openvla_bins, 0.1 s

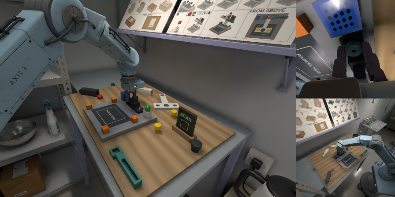R -98 1 724, -5 90 44, 87 -18 47, 26. Camera 392, 5 -89 -44

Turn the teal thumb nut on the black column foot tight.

128 127 130 126 167 149 83
